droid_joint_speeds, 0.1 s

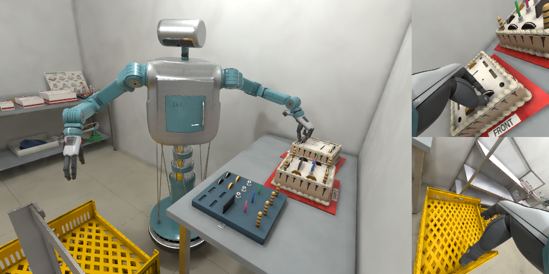R joints -36 45 36 123 54 -57 2, 325 -465 34, 0 0 -100, 100 0 0, 96, tips 15 -12 123, 21 106 124, 4 106 125. L joints 116 137 -114 104 69 -46 8, 195 671 74, 0 0 -100, -82 -57 0, 1, tips 16 -34 124, 16 -56 126, 6 -45 63. Torso joints 316. Base. Camera 1135 -107 506, -90 20 -38, 19 98 5

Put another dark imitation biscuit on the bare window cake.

[0.00, 0.00, 0.00, 0.00, 0.00, 0.00, 0.00, 0.00, 0.000, 0.000, 0.000, 0.000, 0.000, 0.000, 0.000, 0.000, 0.000, -0.10, 0.00, 0.20, 0.09, 0.08, -0.12, 0.03, 0.95, -0.001, 0.020, 0.001, -0.005, -0.016, 0.001, 0.000, 0.000, 0.000, 0.000, 0.000, 0.000, 0.00]
